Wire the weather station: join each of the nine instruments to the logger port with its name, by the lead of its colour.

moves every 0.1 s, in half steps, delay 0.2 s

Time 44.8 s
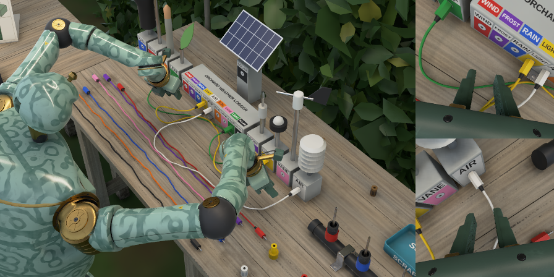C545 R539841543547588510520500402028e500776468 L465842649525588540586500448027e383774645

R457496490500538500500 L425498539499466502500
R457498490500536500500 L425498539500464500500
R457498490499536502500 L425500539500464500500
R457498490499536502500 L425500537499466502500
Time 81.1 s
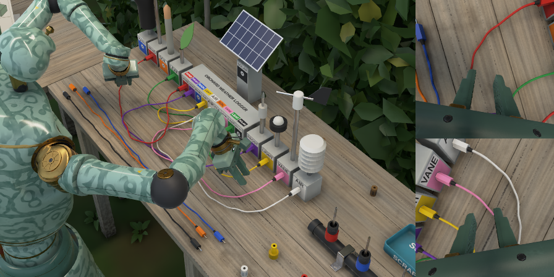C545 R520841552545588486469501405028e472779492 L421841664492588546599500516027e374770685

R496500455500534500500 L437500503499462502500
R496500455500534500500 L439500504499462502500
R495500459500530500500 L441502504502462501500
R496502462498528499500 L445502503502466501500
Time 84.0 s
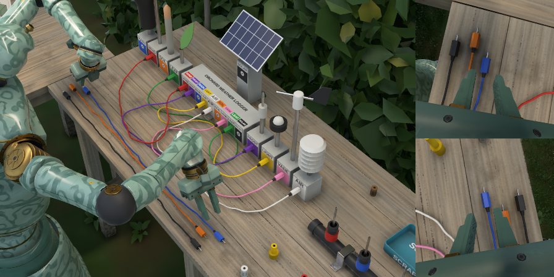C545 R497842522528588463420500440028e442781482 L390842669473588539582500558027e358774700

R515552475 L491552516
R513550477 L489548516
R511538482 L487538515
R507524490500500500500 L490524512
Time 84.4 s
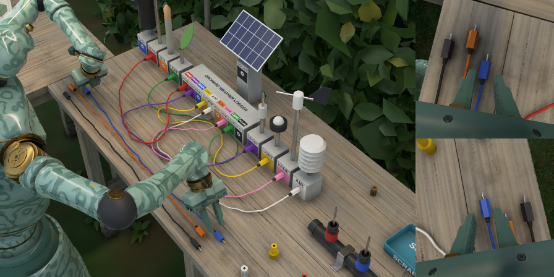C545 R500852517527588462419500441028e443784482 L388852672472588538581500558027e358779702

R504514493 L494514507
L498506501
hold
R498500499
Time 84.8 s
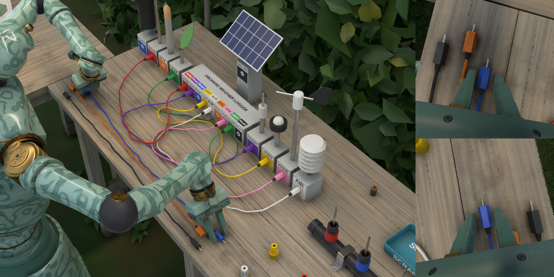C545 R501857515527588462419500441028e443787482 L387857675472588538581500558027e356783703

R498500499500500500473 L500498500500500500473
hold
hold
hold
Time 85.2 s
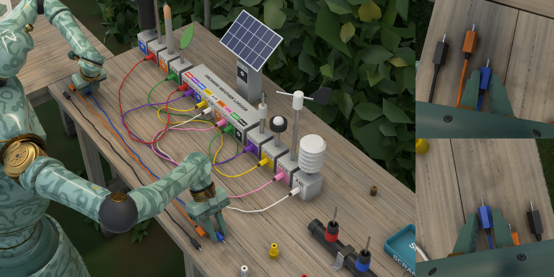C545 R501857515528588462419500441016e443787482 L387857675472588538581500558015e357783703

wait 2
R498490501 L498488499
R498478508500498500500 L499478502500502500500
R495466526500490500500 L506468510500510500500
R490460549500484500500 L512462518500518500500
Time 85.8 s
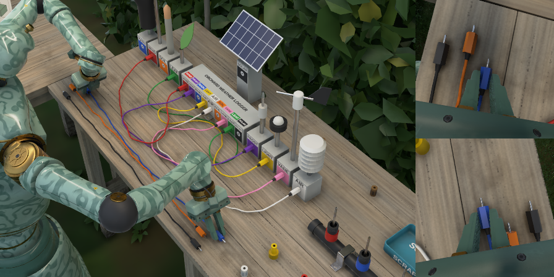C545 R501856515527589462419500441016e443787482 L387856675472588538581500558015e356782703

R486460573500476500500 L519462528500526500500
R483464593500468500500 L525466536500532500500
R480470602500464500500 L529470539500534500500
R479474606500464500500 L529474539501536498500
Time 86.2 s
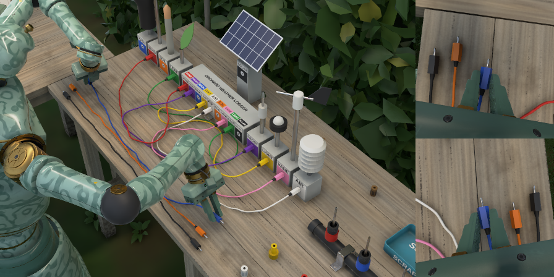C545 R499848528533588467429500430016e444783485 L391848679479588542589501545015e353776703

R479478606500462500500 L529478539501538498500
R476482608502462501500 L529482537500538500500
R476484608502464501500 L529484537502538501500
R479486606502464501500 L527486537501536498500
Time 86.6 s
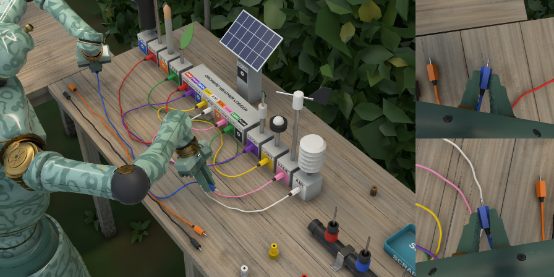C545 R494843551541588477451499413016e450778495 L397843688491588546598501518015e348771704

R478488608502462501500 L527488537501536498500
R478490608500462500500 L529492537501538498500
R477494606500462500500 L529494537500538500500
R476496608502462501500 L527496537500536500500
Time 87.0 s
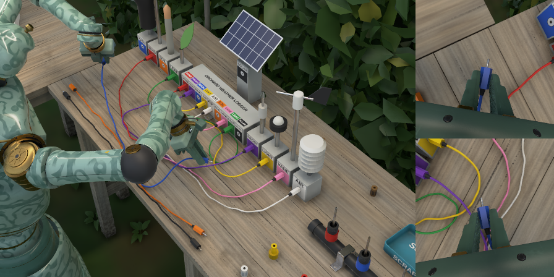C545 R490840575546588489478500403016e454776509 L404841696504588547600500490015e342770705

R476498608502464501500 L528498535501536498500
R476500608502464499500 L528500535501538498500
R476502608502462499500 L527502537501538498500
R474504607500462500500 L528504535501538498500
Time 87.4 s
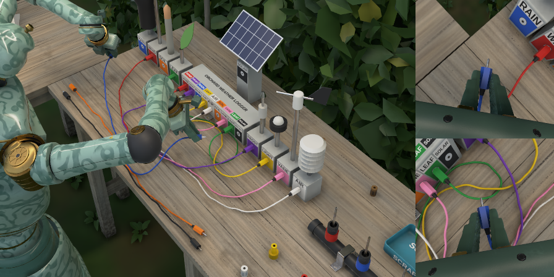C545 R485840599547588502505500400016e456775525 L410840704517588543593500463015e337772707

R476506608500462500500 L528508535500536500500
R476512608502462501500 L528510535500536500500
R477516606502462501500 L528514535501536498500
R478518602502464499500 L526518532501536498500
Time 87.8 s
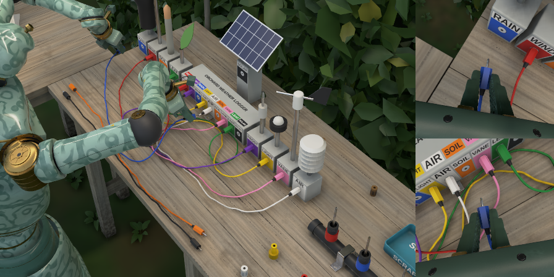C545 R480841623544588515533499406016e455777541 L417842712528589537579501438015e333775709

R484524587502470499500 L525522530501530498500
R495526569502478499500 L524526525500522500500
R503522542500488500500 L520522518500512500500
R507516519500496500500 L512514510
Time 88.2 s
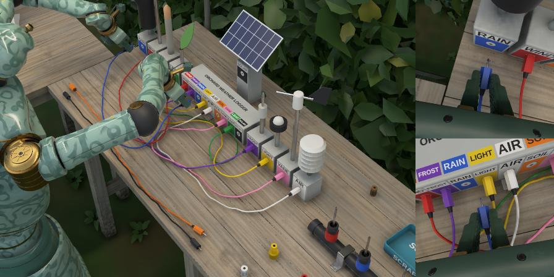C545 R475846644539588526555500417016e452783557 L423847719537588529561500421015e332779710

R507506504 L505506504501502498500
hold
hold
hold
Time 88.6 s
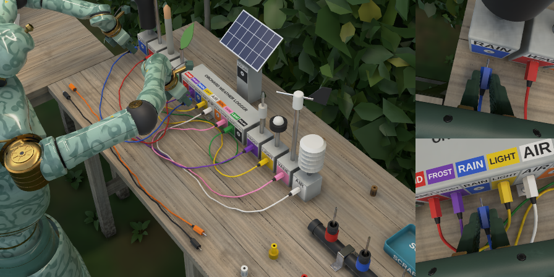C545 R477849648538588527558500419016e450787562 L425850721538588527558500418015e334782710

R507504506501500498500 L503502503502500501500
R515508513 L510504509
R515506513 L512504510
R512500508 L510500507
R509498507 L509498507
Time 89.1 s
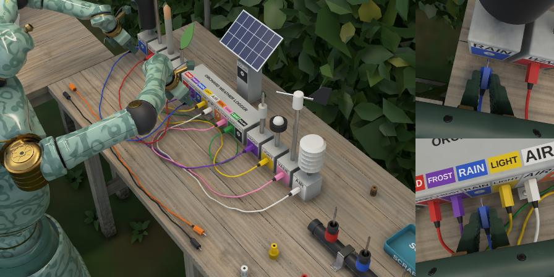C545 R478850649539588527558500419016e449788563 L426850722538588528558501418015e336782710

R509498507 L509498507
hold
R505498504 L505498504
hold
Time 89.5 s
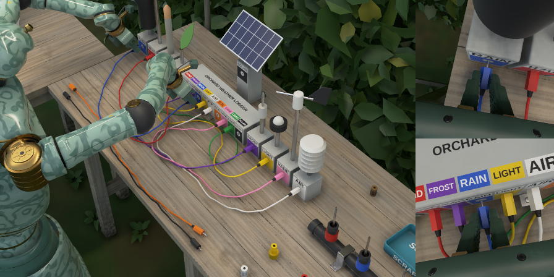C545 R480850651538588527558500419016e448789566 L428851723538589527558500418015e338782710

hold
R512498508 L514498510
R521498514 L520498516
R524498517 L524498517
R528500520 L530500521503502497500
